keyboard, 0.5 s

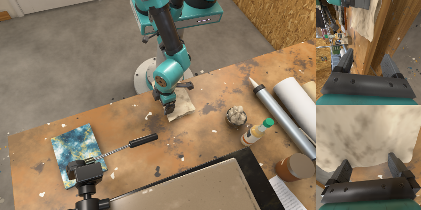R 68 788 450, 1 100 0, 38 0 -92, 94. L 101 743 667, 33 50 -80, -19 87 46, 72. Camera 804, 5 88 48, 100 -6 0

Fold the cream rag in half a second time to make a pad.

R> a3 r41 s17 i6 e13 l1 x28 L> a7 f8 s10 k3 l1
